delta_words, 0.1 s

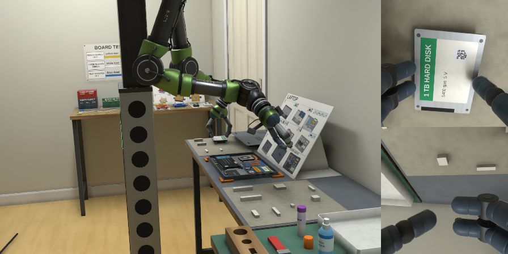R 307 356 1324, 53 82 -20, -1 24 97, 13, tips 0 -16 129, 12 15 131, -12 15 130. L 129 484 2107, 0 100 0, -100 0 -6, 58, tips 0 38 146, 12 -37 147, -12 -37 147. Base. Camera 1327, -1 20 98, 100 4 0

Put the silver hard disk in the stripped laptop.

R right 0t500500500i500500500m500500500 L down 6 open 1t500501500i500500500m500500500 B500500500
